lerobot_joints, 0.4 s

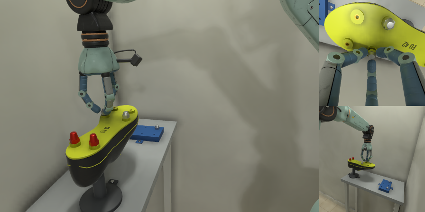R joints 17 24 69 3 76 -86, 530 -157 186, 0 0 -100, 36 93 -1, 18, tips 0 -17 147, 15 9 146, -15 8 147. Torso joints 152. Base. Camera 349 329 368, 8 -94 -34, -100 -7 -3
{"j1.pos": 17.0, "j2.pos": 23.7, "j3.pos": 69.3, "j4.pos": 3.1, "j5.pos": 76.1, "j6.pos": -86.1, "grip.pos": 13, "thumb_x.pos": 0.0, "thumb_y.pos": -17.1, "thumb_z.pos": 146.5, "index_x.pos": 14.7, "index_y.pos": 8.8, "index_z.pos": 146.2, "middle_x.pos": -14.9, "middle_y.pos": 8.3, "middle_z.pos": 146.6, "t1.pos": 151.6, "forward.pos": 0.0, "left.pos": 0.0, "turn_left.pos": 0.0}

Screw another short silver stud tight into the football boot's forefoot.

{"j1.pos": 17.2, "j2.pos": 23.6, "j3.pos": 69.6, "j4.pos": 3.3, "j5.pos": 75.8, "j6.pos": -141.4, "grip.pos": 9, "thumb_x.pos": 0.0, "thumb_y.pos": -12.1, "thumb_z.pos": 146.5, "index_x.pos": 11.7, "index_y.pos": 6.8, "index_z.pos": 146.2, "middle_x.pos": -9.9, "middle_y.pos": 6.3, "middle_z.pos": 146.6, "t1.pos": 151.6, "forward.pos": 0.0, "left.pos": 0.0, "turn_left.pos": 0.0}
